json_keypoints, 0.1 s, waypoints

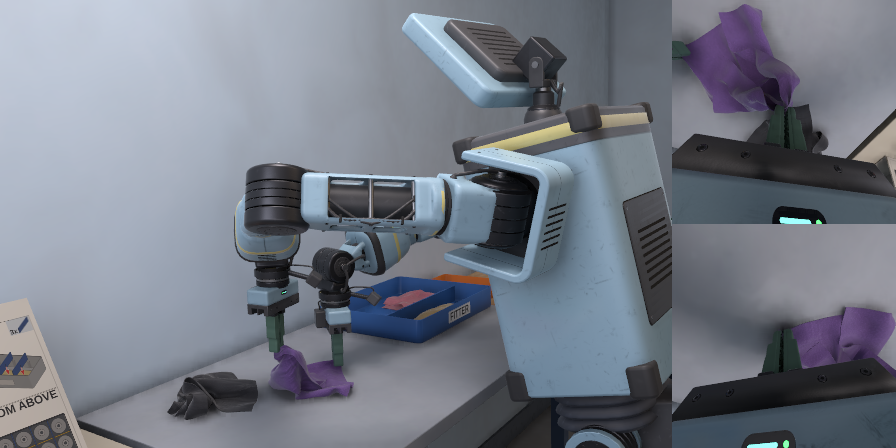R 467 97 29, 0 0 -100, -73 68 0, 2. L 468 286 114, 1 0 -100, -16 99 0, 3. Base. Camera -459 1270 534, 61 -78 -14, -79 -61 -5
{"right": {"points": [467.2, 97.3, 149.2, 475.5, 89.9, 29.2, 459.2, 105.1, 29.2]}, "left": {"points": [467.3, 285.9, 234.2, 466.6, 297.2, 114.2, 470.2, 274.5, 114.2]}, "base": [0.0, 0.0, 0.000]}

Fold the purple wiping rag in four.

{"right": {"points": [462.2, 91.3, 175.2, 468.3, 84.4, 55.1, 454.4, 98.8, 55.2]}, "left": {"points": [466.5, 286.0, 255.2, 464.6, 297.9, 135.2, 468.1, 273.9, 135.2]}, "base": [0.0, -0.5, 0.000]}
